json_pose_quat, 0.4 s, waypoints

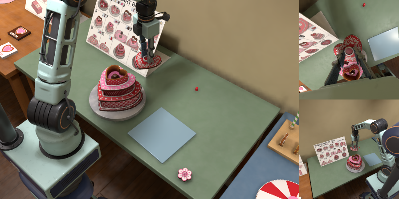R 525 53 203, 1 0 -100, -25 -97 0, 33. Base. Camera -253 -627 1074, 51 44 -74, 65 -76 -1
{"arm": {"position": [0.525, 0.053, 0.203], "rotation": [0.000, -0.992, 0.126, -0.005], "gripper": 0.033}, "base": [0.000, 0.000, 0.000]}

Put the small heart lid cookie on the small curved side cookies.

{"arm": {"position": [0.439, 0.091, 0.226], "rotation": [0.000, -0.984, 0.178, 0.003], "gripper": 0.031}}
